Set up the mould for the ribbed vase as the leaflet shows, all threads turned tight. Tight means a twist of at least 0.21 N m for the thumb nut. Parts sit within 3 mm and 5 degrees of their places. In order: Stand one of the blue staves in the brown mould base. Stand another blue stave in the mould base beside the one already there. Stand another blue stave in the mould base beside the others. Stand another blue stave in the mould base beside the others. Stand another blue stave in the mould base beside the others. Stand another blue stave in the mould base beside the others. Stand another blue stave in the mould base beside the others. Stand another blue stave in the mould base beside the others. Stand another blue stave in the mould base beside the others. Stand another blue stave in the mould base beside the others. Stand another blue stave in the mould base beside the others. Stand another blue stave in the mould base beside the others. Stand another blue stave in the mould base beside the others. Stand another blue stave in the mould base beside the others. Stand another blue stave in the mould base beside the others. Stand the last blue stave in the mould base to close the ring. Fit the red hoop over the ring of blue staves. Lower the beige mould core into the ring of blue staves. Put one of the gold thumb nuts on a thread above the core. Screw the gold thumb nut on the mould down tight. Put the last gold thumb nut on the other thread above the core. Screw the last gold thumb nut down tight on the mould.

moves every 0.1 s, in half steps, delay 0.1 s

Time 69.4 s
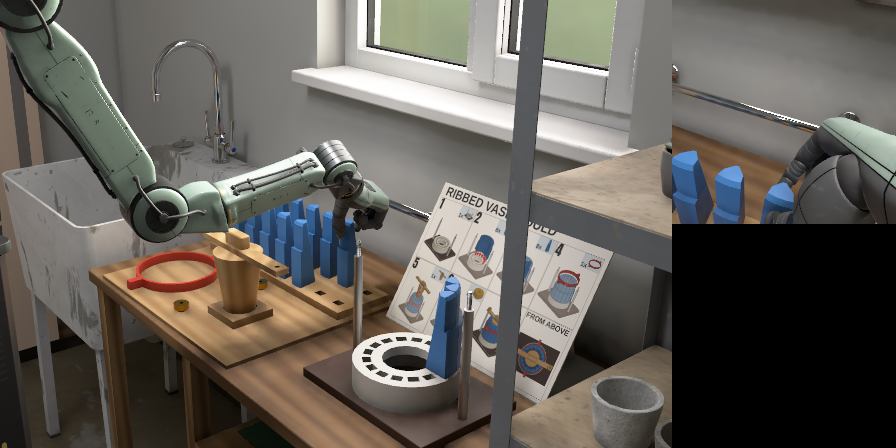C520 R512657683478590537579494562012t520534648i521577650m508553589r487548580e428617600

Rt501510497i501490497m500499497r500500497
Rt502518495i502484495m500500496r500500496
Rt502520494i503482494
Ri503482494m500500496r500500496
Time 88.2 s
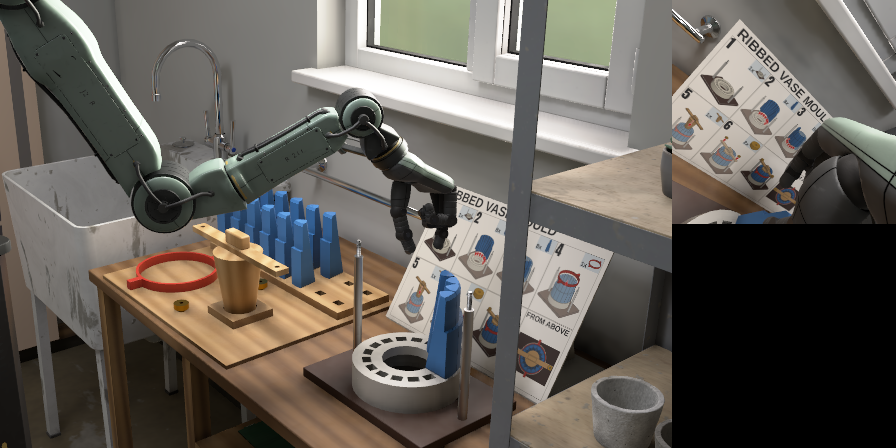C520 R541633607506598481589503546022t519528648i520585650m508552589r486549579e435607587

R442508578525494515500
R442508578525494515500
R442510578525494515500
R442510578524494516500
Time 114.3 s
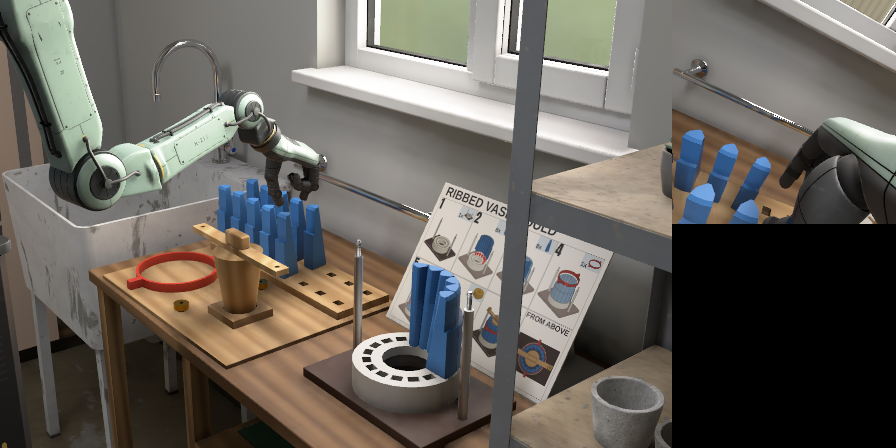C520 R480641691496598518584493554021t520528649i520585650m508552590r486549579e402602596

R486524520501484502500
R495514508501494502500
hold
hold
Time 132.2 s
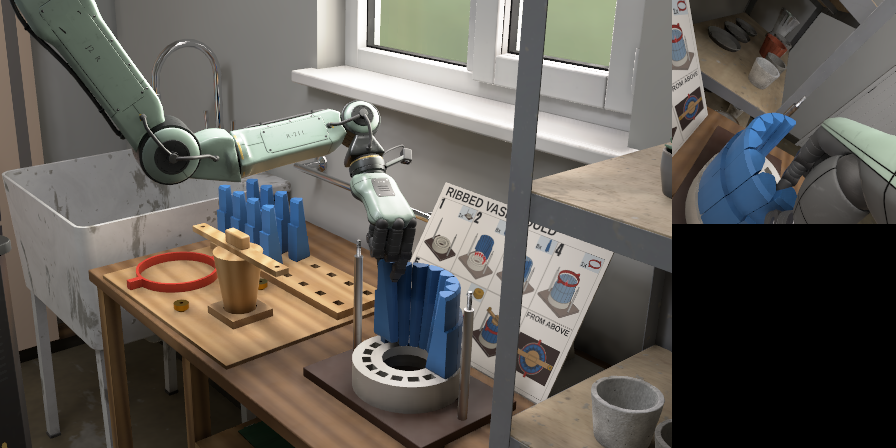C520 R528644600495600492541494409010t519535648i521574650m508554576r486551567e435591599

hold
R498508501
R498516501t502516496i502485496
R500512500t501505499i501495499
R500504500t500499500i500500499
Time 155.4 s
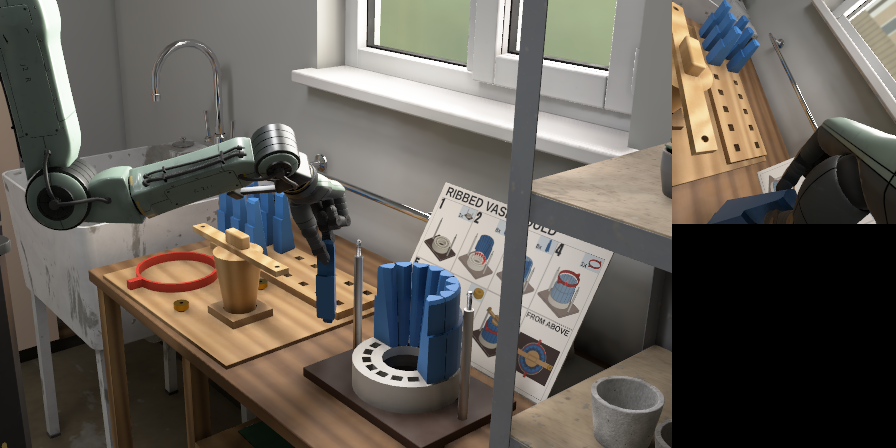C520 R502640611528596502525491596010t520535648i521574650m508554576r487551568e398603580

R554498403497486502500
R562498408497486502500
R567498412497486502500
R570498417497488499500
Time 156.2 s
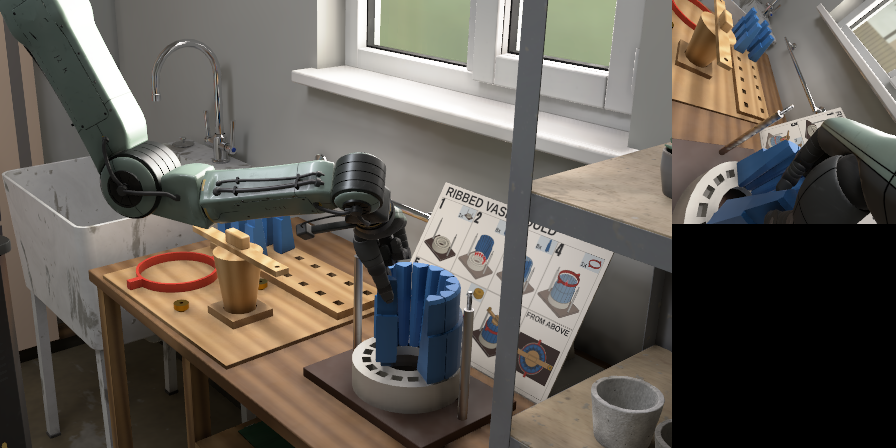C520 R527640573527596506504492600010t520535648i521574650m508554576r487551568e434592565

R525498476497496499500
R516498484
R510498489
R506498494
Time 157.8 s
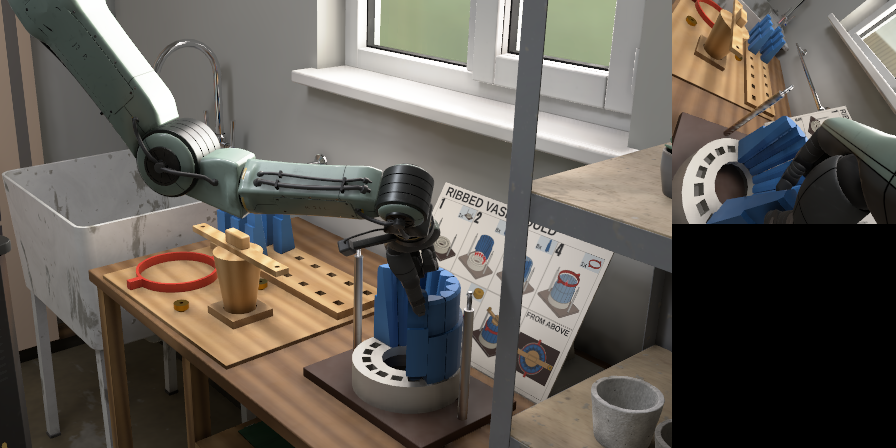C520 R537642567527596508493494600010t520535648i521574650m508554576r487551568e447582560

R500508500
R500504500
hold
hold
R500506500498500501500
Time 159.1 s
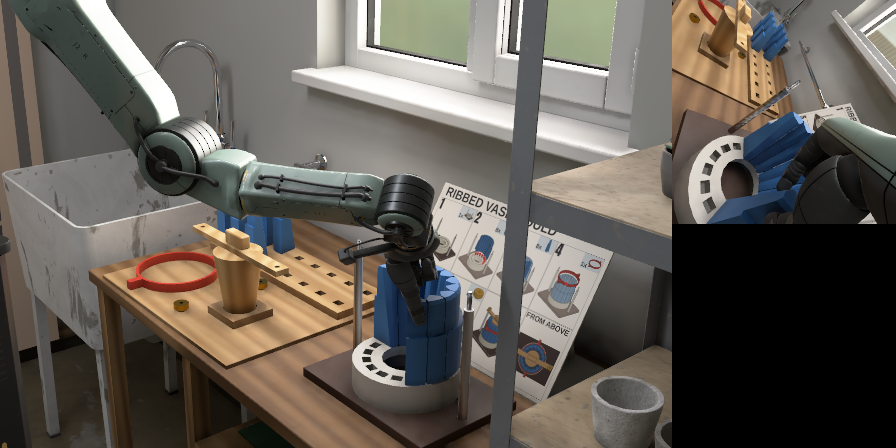C520 R537645567526596507493495600013t520532649i521576650m508554576r487550568e448582560

R498464504t500494500m500497505r500499506
R492464514501502502500t500497500m500499508r500498509
R485466530501506502500t500501500m500500507r500499507
R474470550501510502500m500501507r500500505
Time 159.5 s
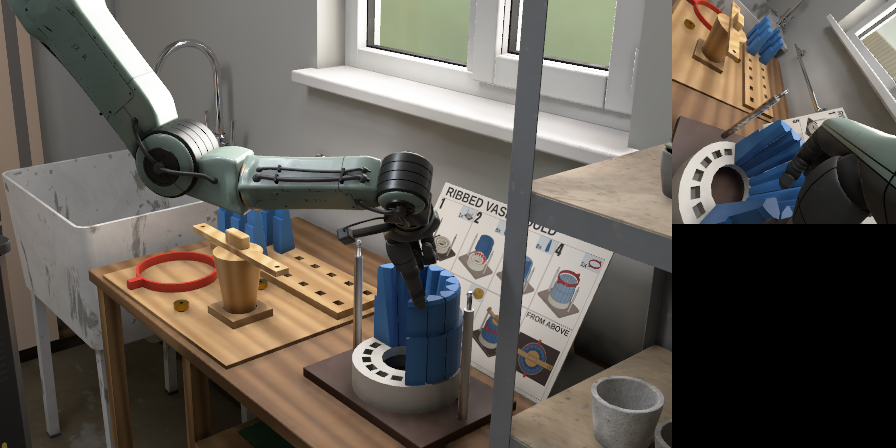C520 R536637568526596507494495600022t519526649i520584650m508551581r487549574e447583561

R463474568499512503500m499500505r500500503
R455480582499514503500
R453484590502516503500
R450488592502516503500m500501501
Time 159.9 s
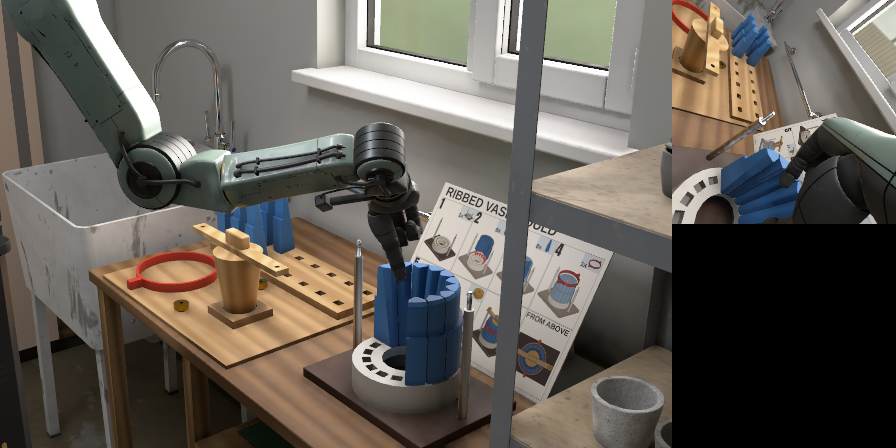C520 R529631582525597504503495600022t519528649i520585650m508552588r487548579e436591568

R450490592502516503500
R450494592502516503500
R452496591502516503500
R451498589502516503500
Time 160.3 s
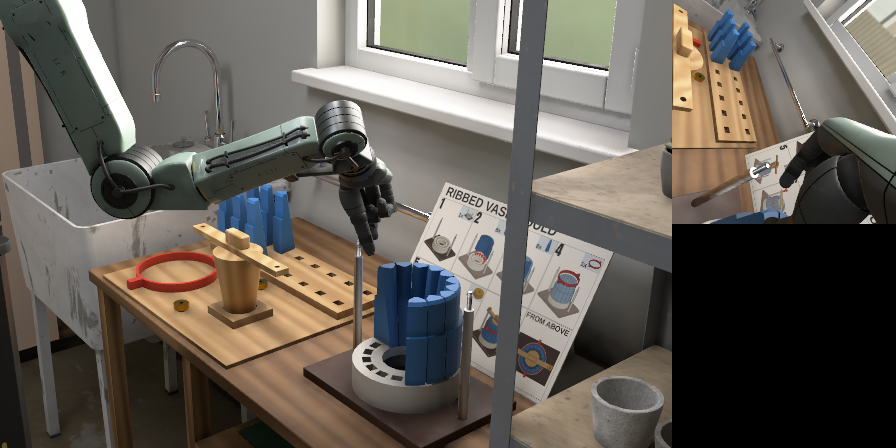C520 R518629603523597501516495599022t519528649i520585650m508553589r487548579e423598577

R449500590502516503500
R450504592501516502500
R450506592503516501500
R452506591504516502500
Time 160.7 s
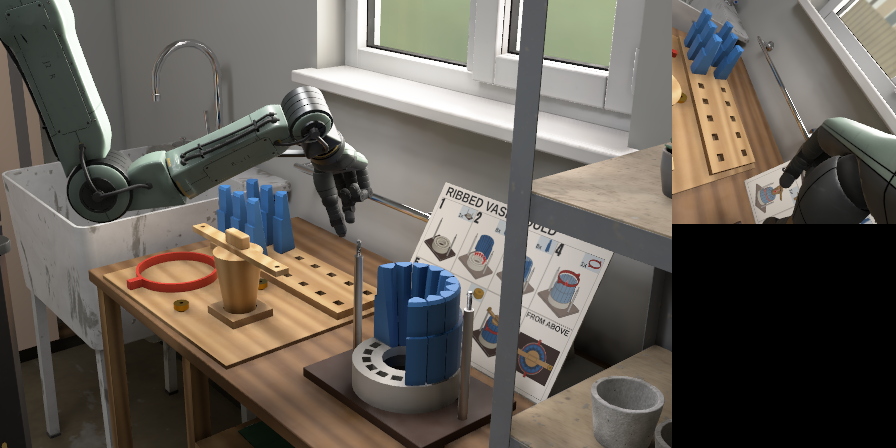C520 R507629623520598499529495596022t519528649i520585650m508553589r487548579e411601583

R451508589502516503500
R451510589502514503500
R452510591504514502500
R452510591504516502500
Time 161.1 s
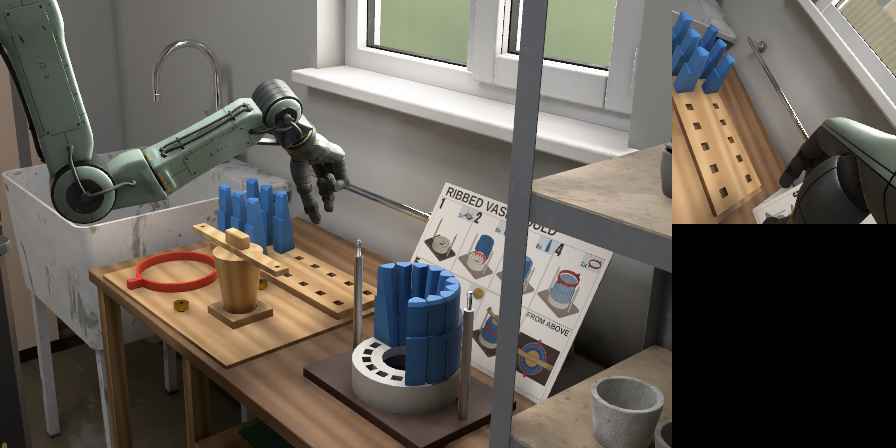C520 R496631643518598497540495591022t519528649i520585650m508553589r487548579e402603585

R452510591504516502500
R452512591504516502500
R452512591504516502500
R452512591504516502500
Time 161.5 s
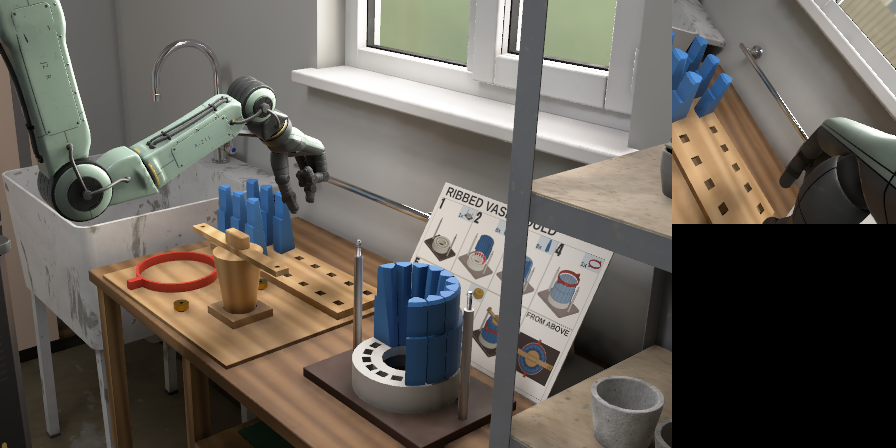C520 R486634664516599497552495585022t519528649i520585650m508553589r487548579e399603588

R452512591504516502500
R452512591504516502500
R452512591504516502500
R452512591504514502500
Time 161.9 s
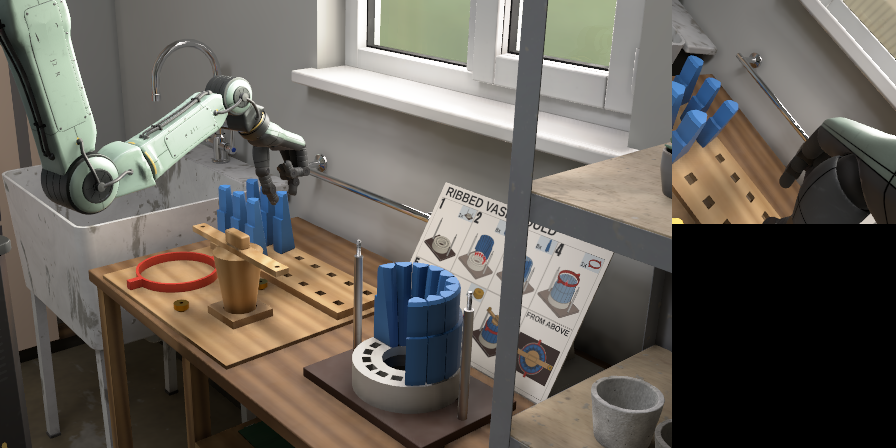C520 R475636684514599497562494578022t519528649i520585650m508553589r487548579e400602594

R452512588504514502500
R453514586503516501500
R455516582503514501500
R463516571504512502500
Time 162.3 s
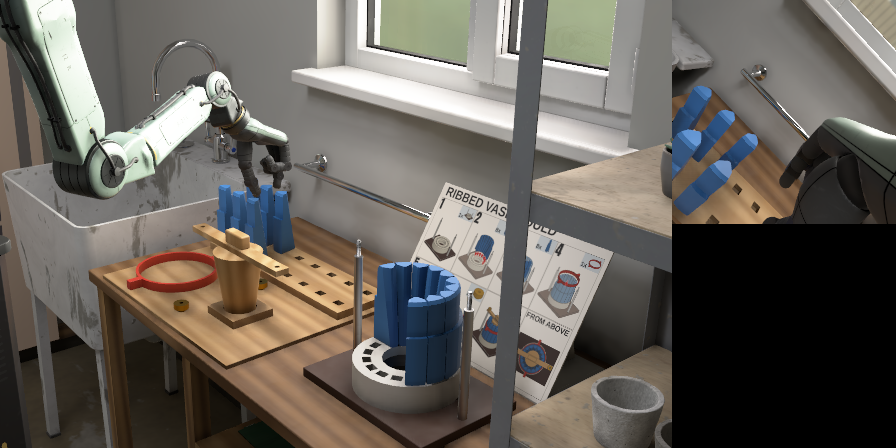C520 R465639704512599497571494570022t519528649i520585650m508553589r487548579e401600606

R471518557504510502500
R480520537501506502500
R489518520
R497512506
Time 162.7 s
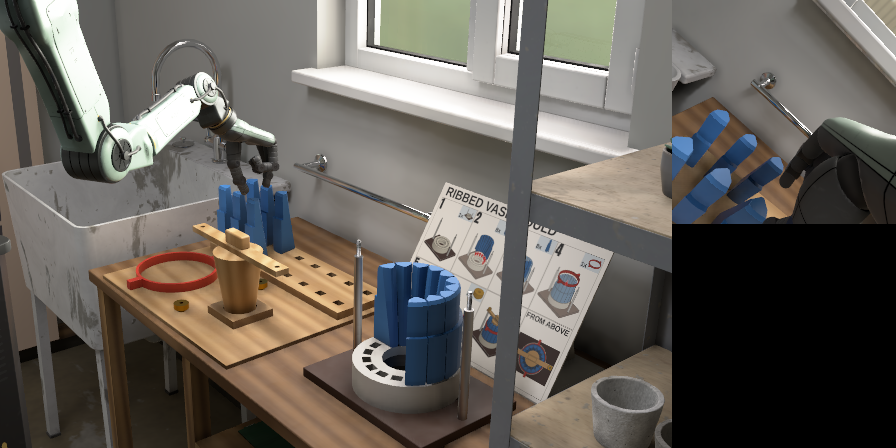C520 R458644717511599497576494564022t519528649i520585650m508553589r487548579e402596616

hold
hold
hold
R500516500500502500500
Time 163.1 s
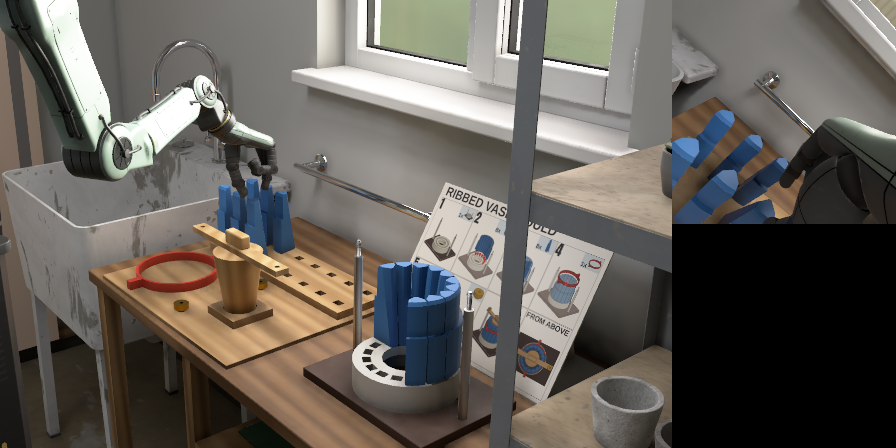C520 R458645718510599497576494564022t519528649i520585650m508553589r487548579e402596616

R500532500t500501500i500498500
R500538500t500505500i500495500
R500538500503500501500i500495500
R500534500t500504500i500494500
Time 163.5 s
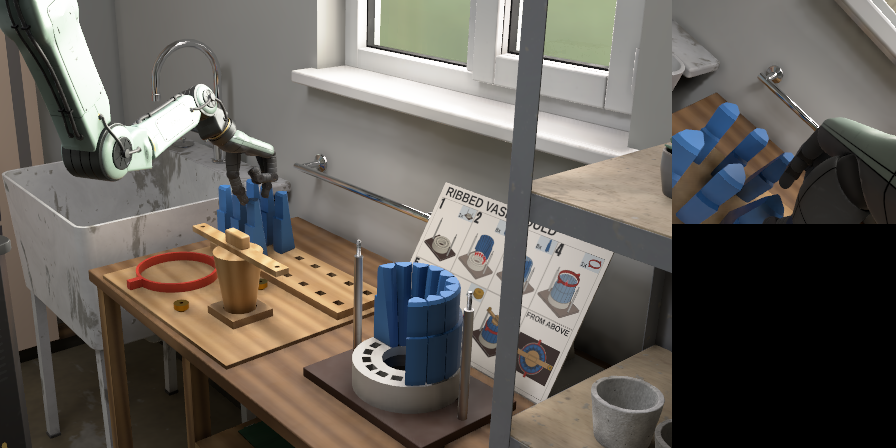C520 R458651718510599497577494563020t520529649i520584650m508553589r487548579e402596616

R500526500t500504500i501494500
R500514500i501494500
Rt500504500i501494500
Rt500503499i500496499
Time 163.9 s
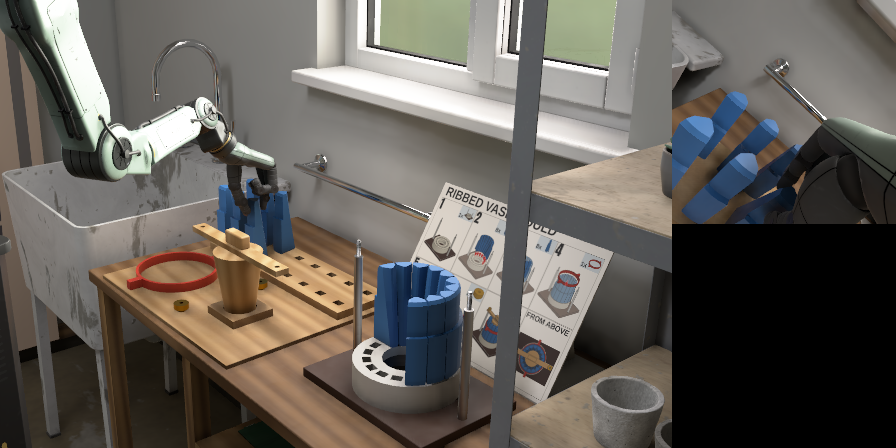C520 R458656718510599498577493563012t520534649i521577650m508553589r487548579e402596616

Rt501510497i501489496m500500497r500500498
Rt502518495i503482494m500500496r500500496
Rt502520494i503481493
Rt502520494i503481494m500500496r500500496
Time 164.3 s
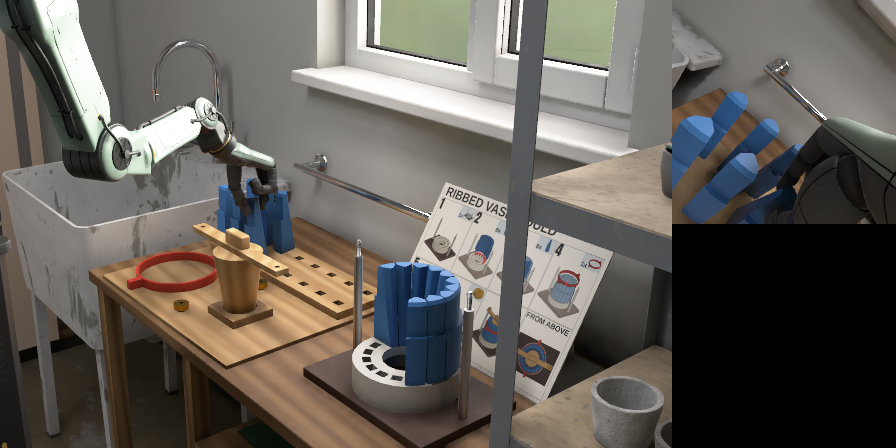C520 R458657718510599498577493563010t520535648i521575650m508553587r487548577e402596616

Rm500500496r500500497
Rm500500496r500500497
R500498500m500500496r500501497
R500490500
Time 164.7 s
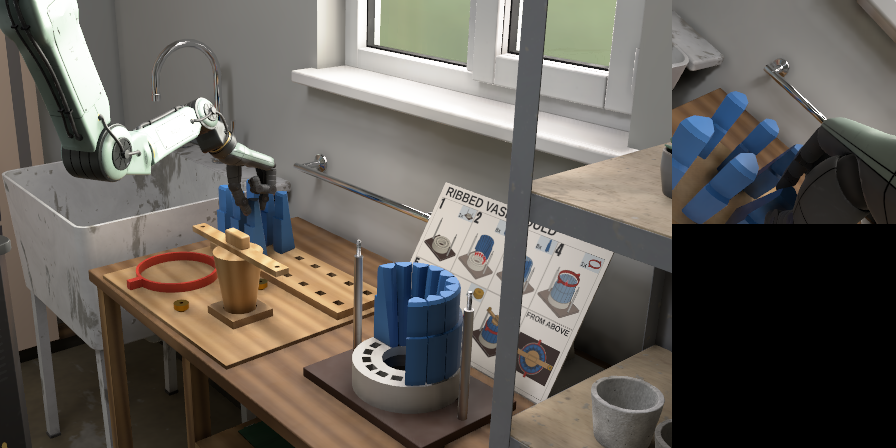C520 R458657718510599498577493563009t520535648i521575650m508553582r487548573e402596616

R500480500m500500497r500501497
R500474500m500500497r500501497
R502470499
R501472495m500501497r500501498
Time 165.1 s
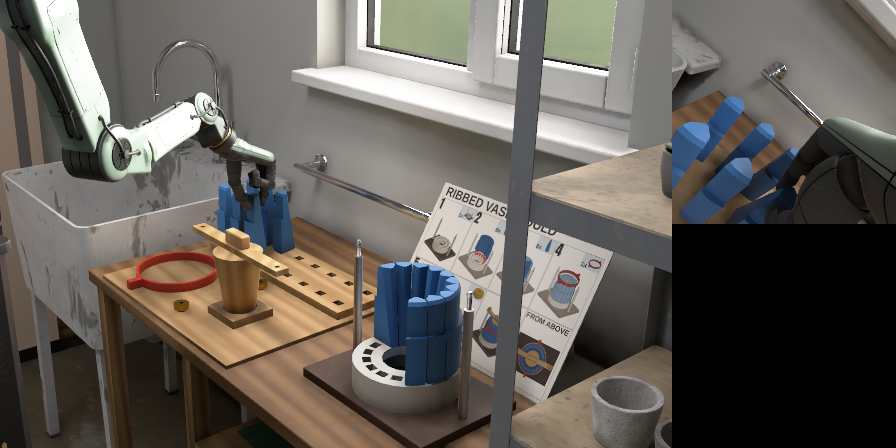C520 R458653718510599498577493563009t520535648i521575650m508553578r487550569e401596616

R505474488
R512480470498498501500
R520484451499496498500
R529488432499494498500
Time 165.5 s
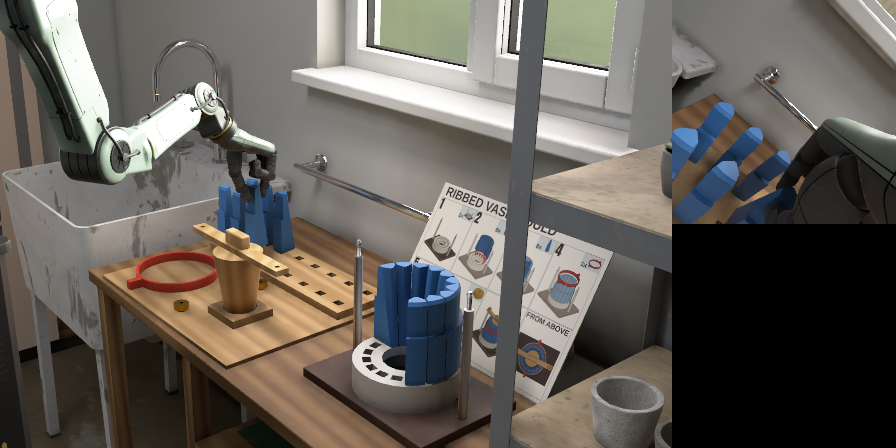C520 R459648715510599498577494564010t520536648i521575650m508554575r487551567e401597613

R535490417500492500500
R537492409500490500500
R539492405499490498500
R541492404499492498500
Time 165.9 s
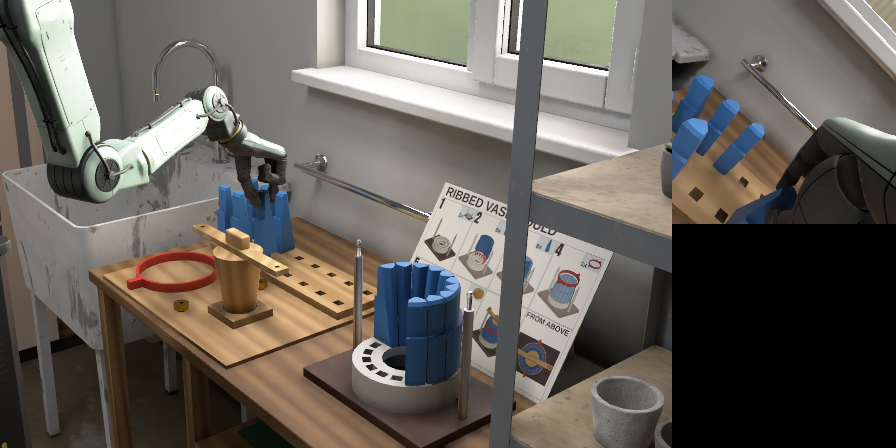C520 R466645697511599499572493569010t520536648i521575650m508554575r487551567e399601600

R539494405499492498500
R538494403499492498500
R538494403499492498500
R539494405497492499500
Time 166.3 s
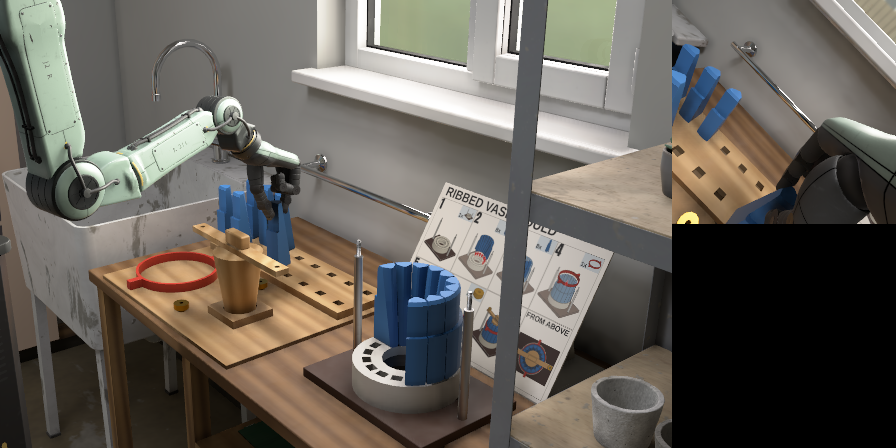C520 R475644676512599499568492573010t520536648i521575650m508554575r487551567e395603587

R539494405497490499500
R539494405499490498500
R538494403499492498500
R537496402498492501500
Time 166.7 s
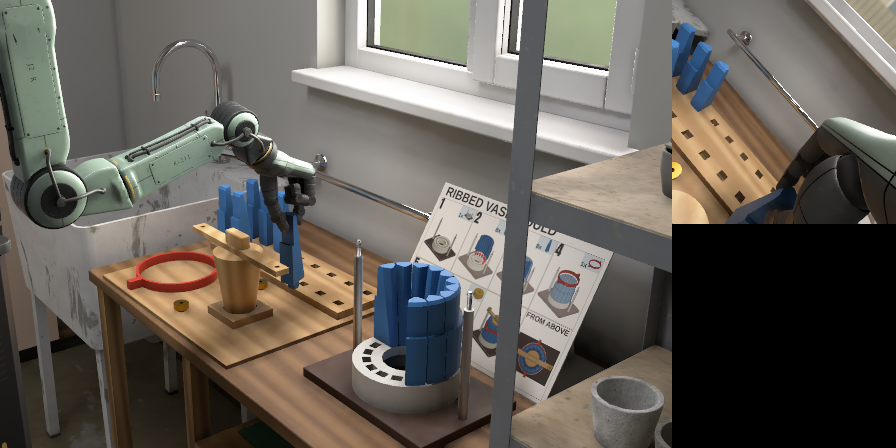C520 R483643654513599500562492578010t520536648i521575650m508554575r487551567e390604581

R536494404498492501500
R535494403499492498500
R535494403499492498500
R533494402497490499500
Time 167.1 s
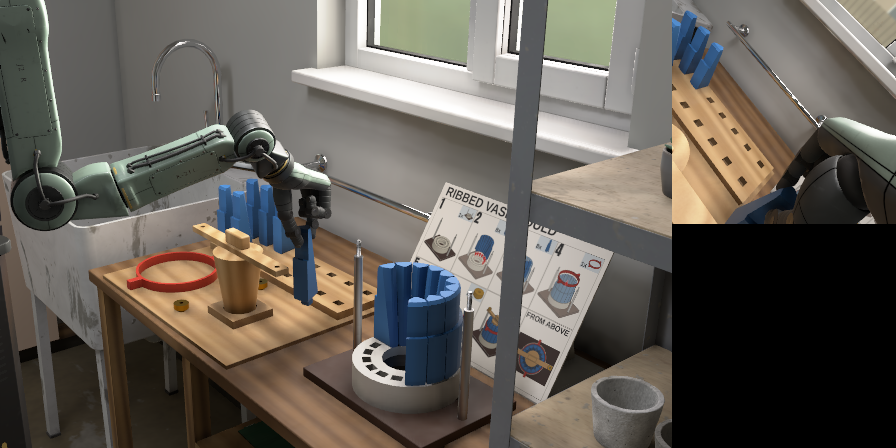C520 R491641633513599502557491582010t520536648i521575650m508554575r487551567e389604580

R534494401497490502500
R537494402498492501500
R541494404498492501500
R545496406497492502500
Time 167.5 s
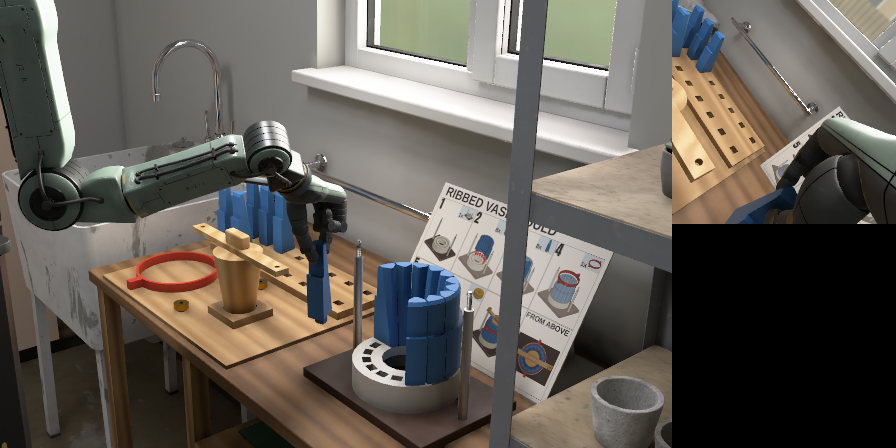C520 R498640611514599503550491586010t520536648i521575650m508554575r487551567e395604580

R551496410497492502500
R556496414498494501500
R560498416498494501500
R561498422497494502500
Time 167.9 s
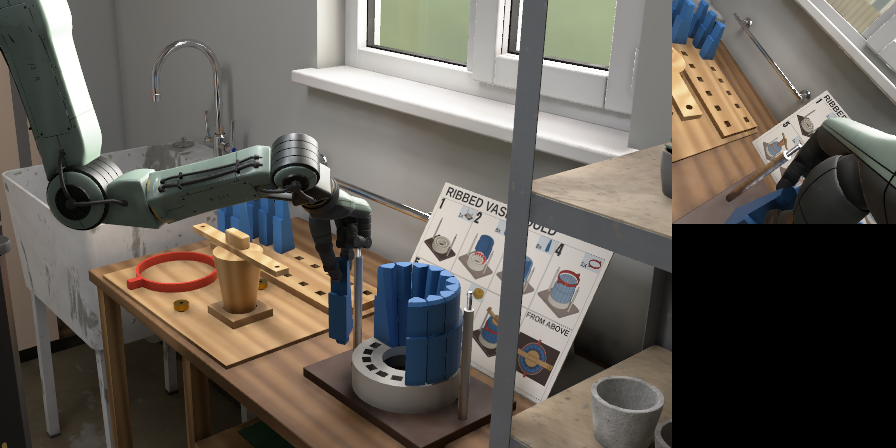C520 R509639590513599503545491589010t520536648i521575650m508554575r487551567e409601576

R560498428497494502500
R553498441498496501500
R544498453498498501500
R531498466498498501500
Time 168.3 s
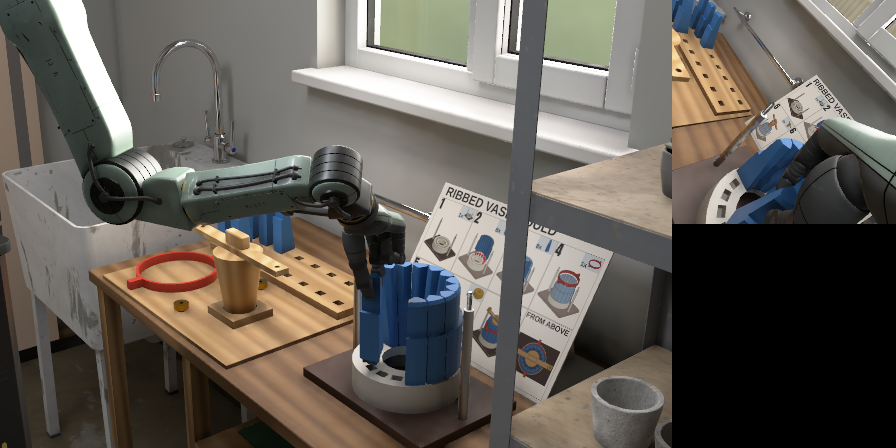C520 R522639574511599503541493591010t520536648i521575650m508554575r487551567e426596568

R521498476
R514498485
R510498489
R504500495
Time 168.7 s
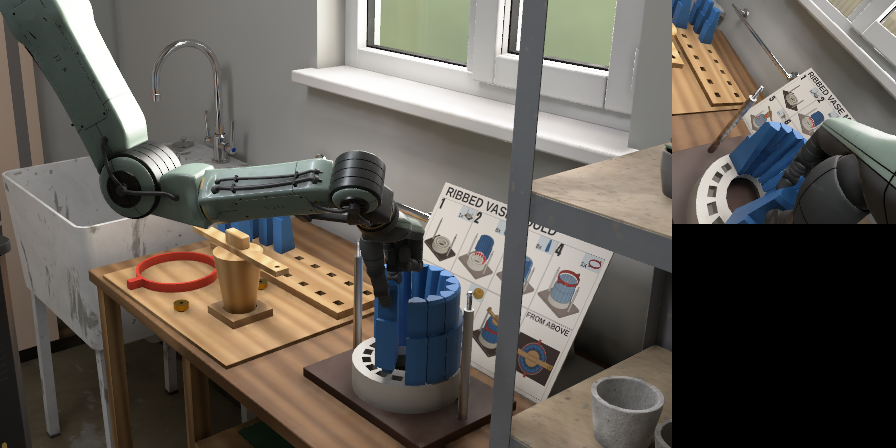C520 R527639568511599503540493591010t519536648i521575650m508554575r487551567e432592564

hold
hold
hold
R505500501499494498500
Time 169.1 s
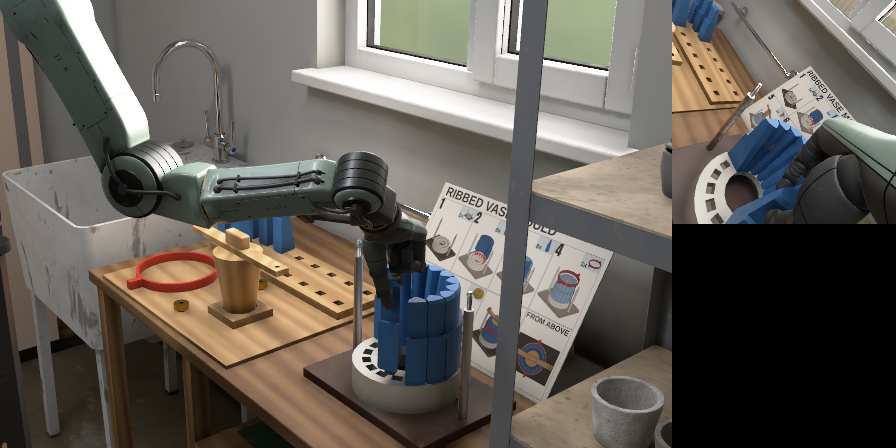C520 R528639567511599502540493591010t519536648i521575650m508554575r487551567e433592564

R510502501499490498500
R512502500502490499500
R510504501502490499500
R505504501
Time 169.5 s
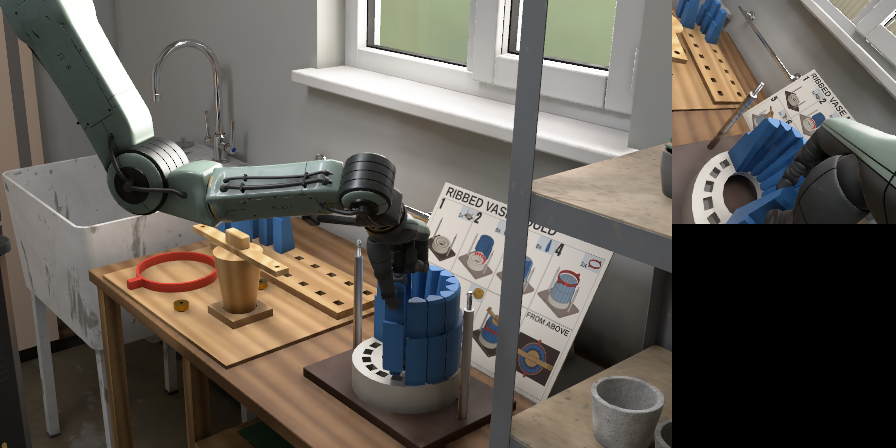C520 R529640568512599503535493593010t520536648i521575650m508554575r487551567e436591563

R501504502
R498504501
R497504499
R500506500
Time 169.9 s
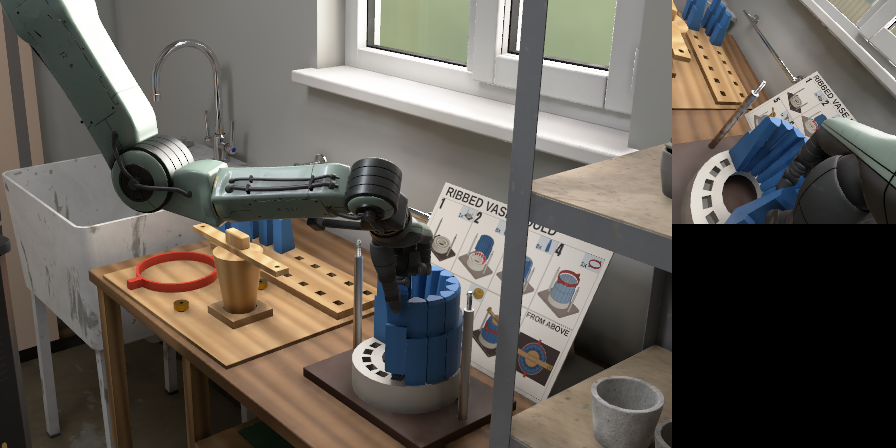C520 R530641568512599504533493594010t520536648i521575650m508554575r487551567e437590563

R500508500
R500508500
R498508501t503519494r500501500
R500504500
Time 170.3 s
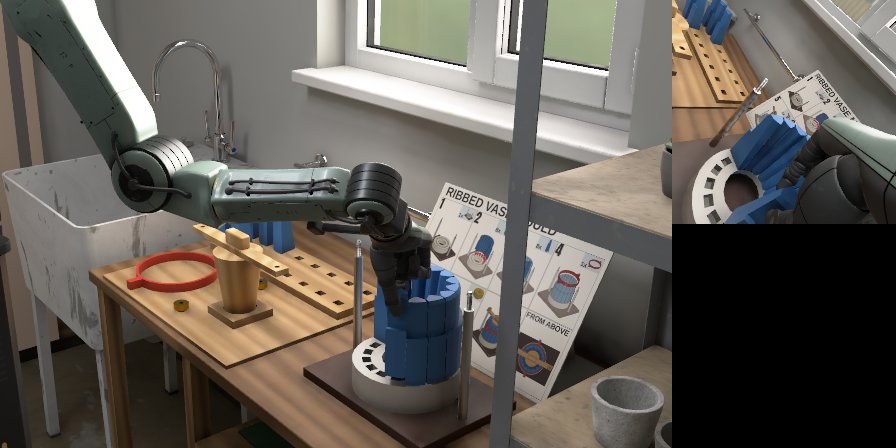C520 R530643568512599504533493594010t519536648i521575650m508554575r487551567e437590563

hold
hold
hold
R497508499500498500500
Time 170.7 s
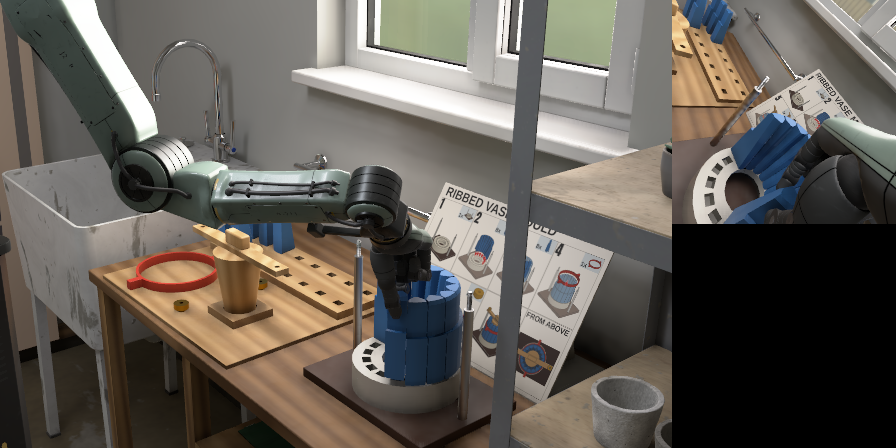C520 R530644568512599504533493594010t520536648i521575650m508554575r487552567e437590563

R497514499500496500500t502515496i502485495
R499510498t501505499i501495499
R500504500t500499500i500501500
hold
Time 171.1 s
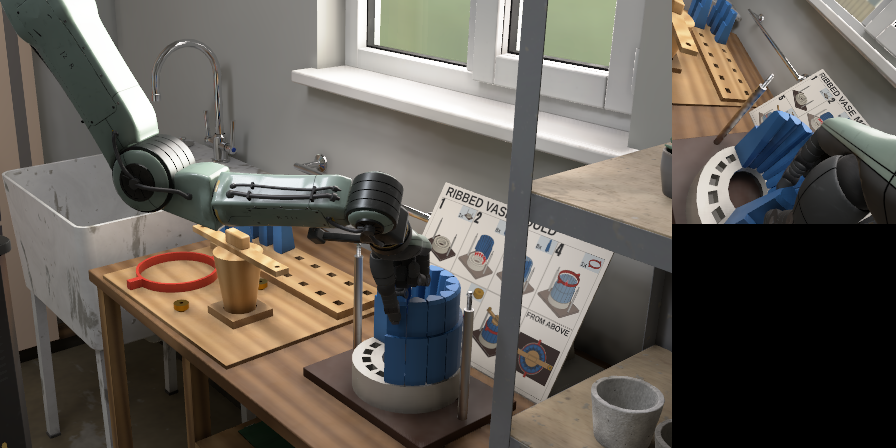C520 R530646567512599504531493595011t520535648i521576650m508554575r487552567e438589563

R498498501t500499500
R500486500i500501500
R500474500t500498500i499503500
R500466500t500493500i499508500m500498503r500499503
R498464504m500499505r500499506
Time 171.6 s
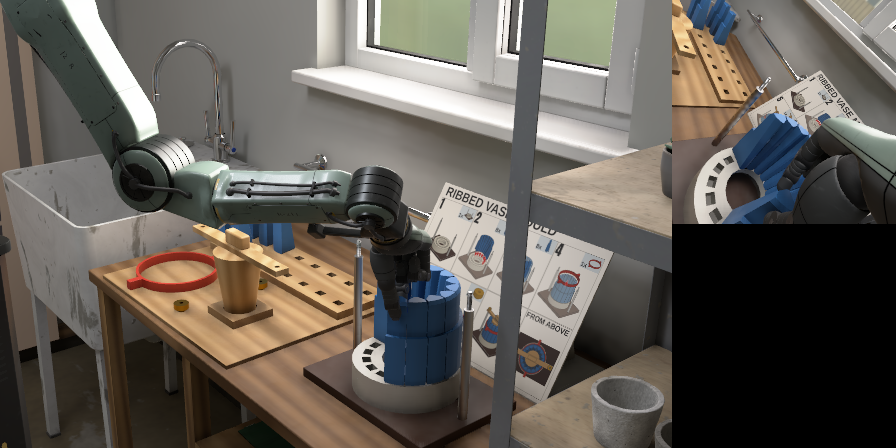C520 R530643567512599504531493595014t520533648i521578650m508554575r487552567e437589563

R493464516500502500500t500496500m500498509r500499506
R486466531501504502500m500499509r500499507
R479472554501506502500t500501500m500500507r500499506
R472476575500506500500m500501504r500498505
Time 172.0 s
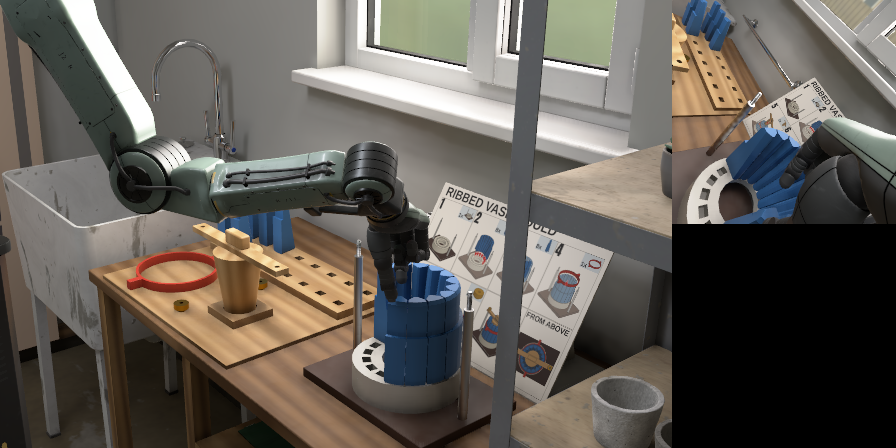C520 R529635571512599504533493594022t520527648i520585650m508551584r487550575e436591564

R467482589500508500500m500501503
R464484596500510500500
R462488597501510502500
R462492597503510501500
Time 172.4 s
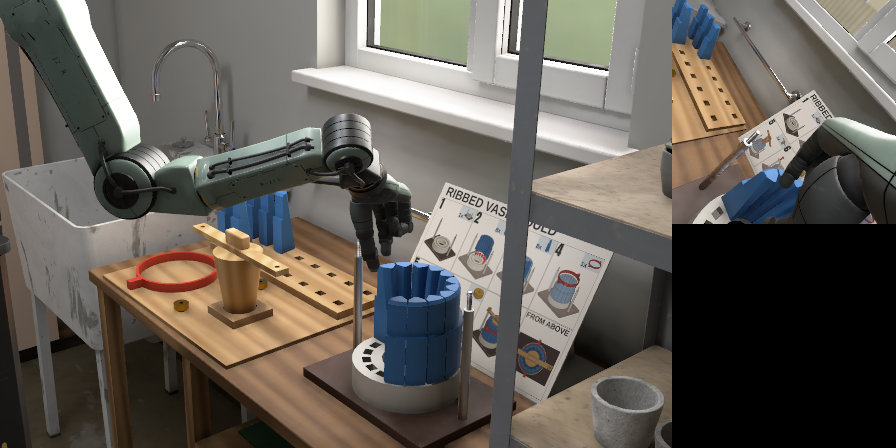C520 R522631590512599502539493592022t520528648i520585650m508552589r487548579e426596573

R462496597502510499500
R462498597500508500500
R463498598500508500500
R463502598502510499500
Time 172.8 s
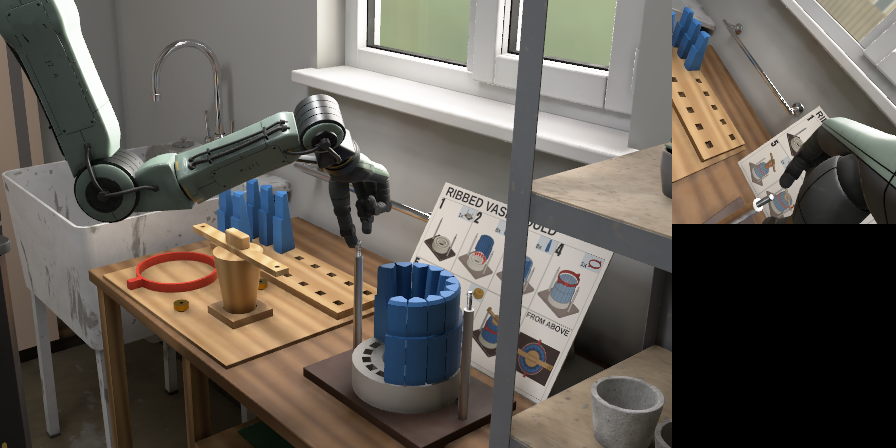C520 R514629611512599501546493589022t520528648i520585650m508552589r487548579e416600580

R462504597503510501500
R462506597503510501500
R463506598502508499500
R463508598502508499500
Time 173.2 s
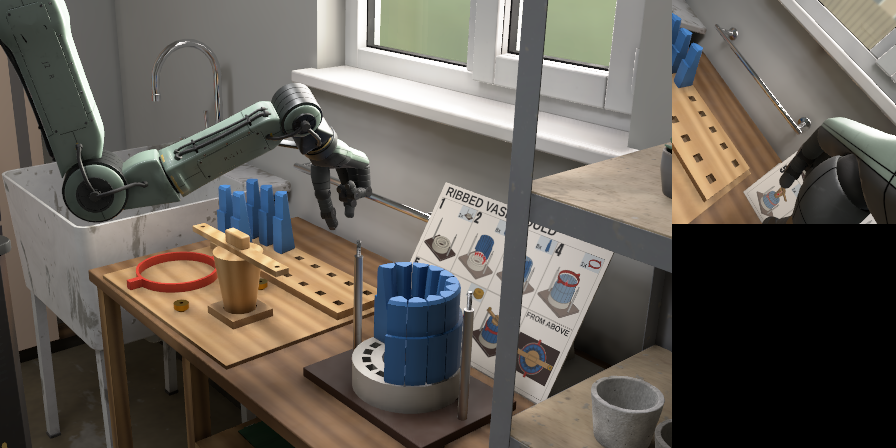C520 R506630633511599501553493585022t520528648i520585650m508552589r487548579e408602585

R465510597500510500500
R465510597500510500500
R466510599503508501500
R466510599503508501500
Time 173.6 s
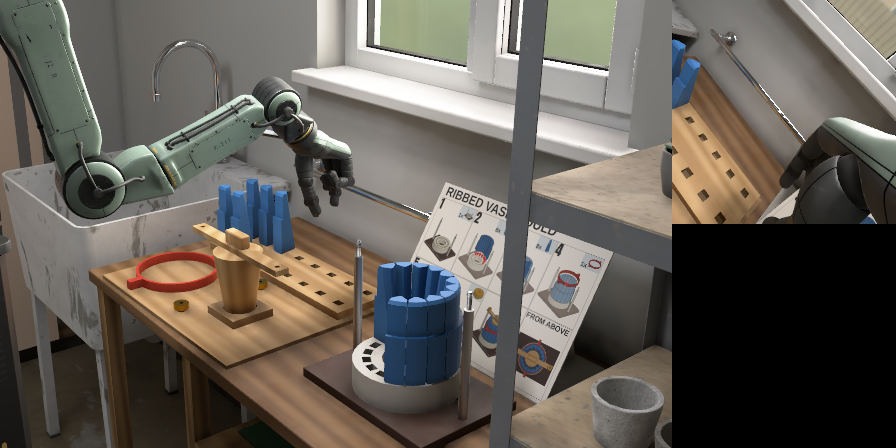C520 R498632655512599499559494581022t520528648i520585650m508552589r487548579e405602589

R466510599502510499500
R466508599502510499500
R465510597500508500500
R466510596500508500500
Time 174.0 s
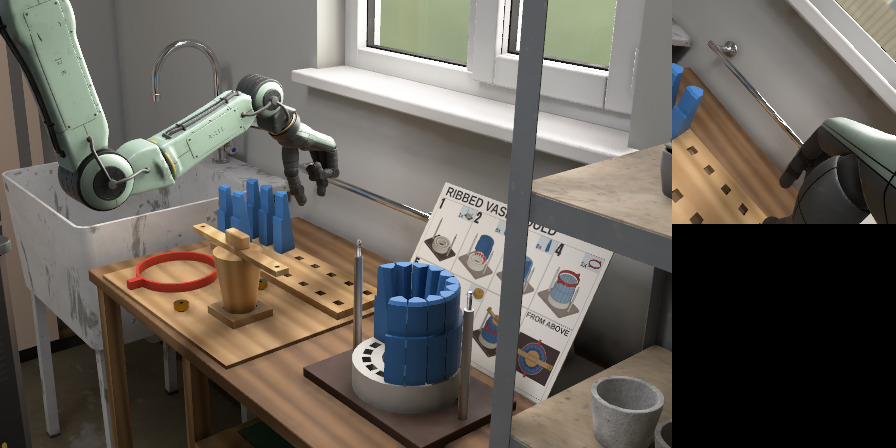C520 R490634677511599499564493576022t520528648i520585650m508552589r487548579e406601596

R466512596503510501500
R466512599503510501500
R466510599500508500500
R465512597500508500500
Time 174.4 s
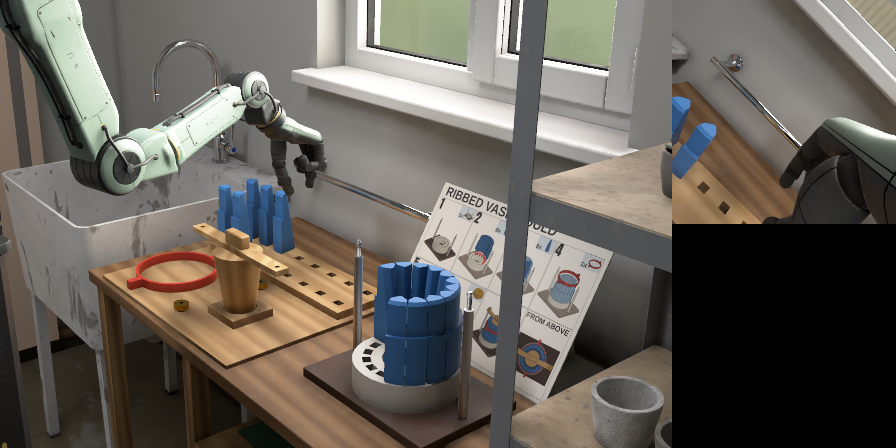C520 R483637699511599498570494571022t520528648i520585650m508552589r487548579e409598607

R467514594502510499500
R469514590502508499500
R473514576503506501500
R480516561503506501500
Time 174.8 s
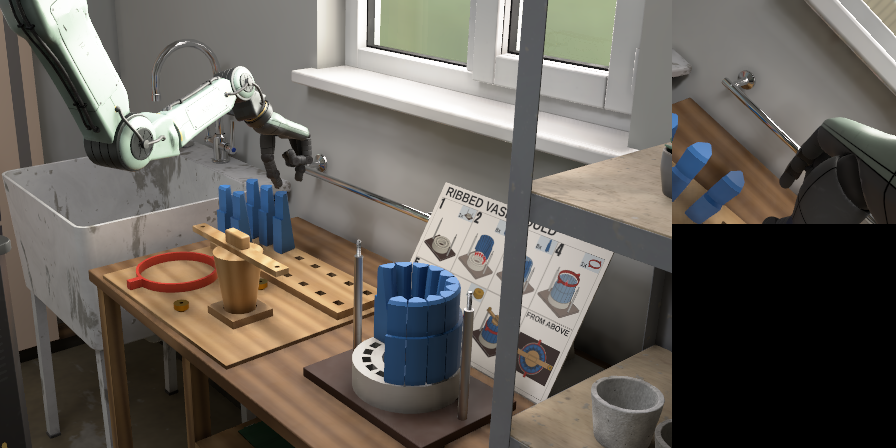C520 R476640720511599497575494566022t520528648i520585650m508552589r487548579e411592622

R486520539500504500500
R492520521500502500500
R498512508
hold
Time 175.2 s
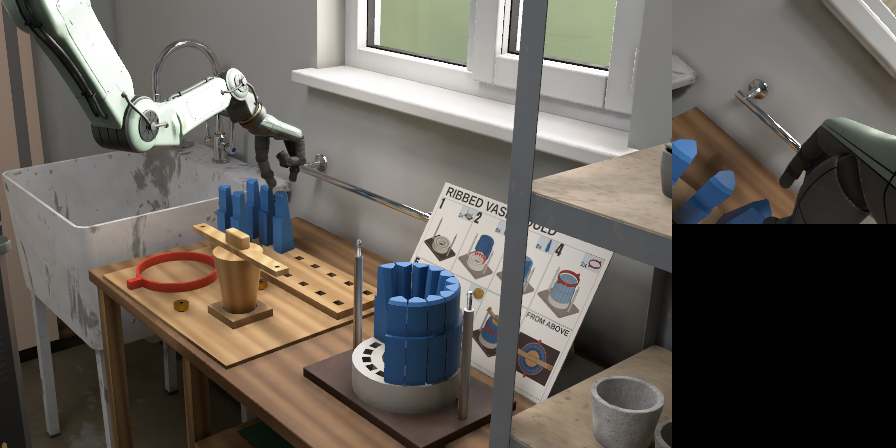C520 R473644730510599497577494564022t520528648i520585650m508552589r487548579e411587631

hold
hold
R500518500
R502534499t500501500i500497500
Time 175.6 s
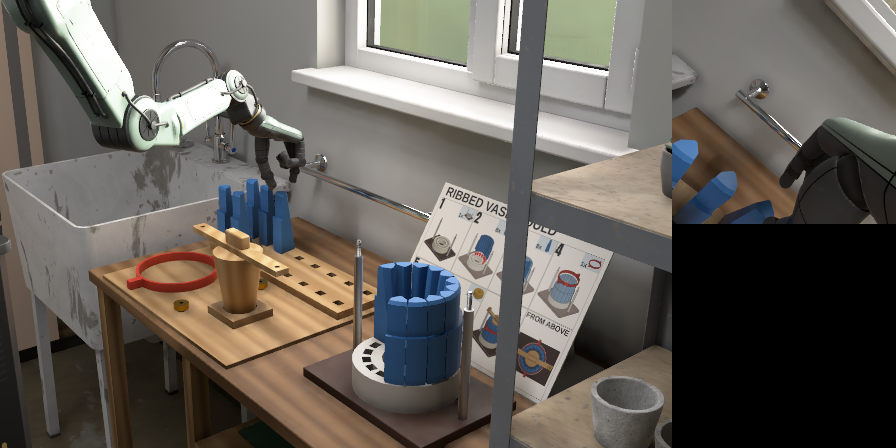C520 R473645730510599497577494564022t520528648i520585650m508552589r487548579e411587631

R502540499t500504500i501494500
R502540499i501494500
R500536500t499504500i500494500
R500526500t499503500i500494500
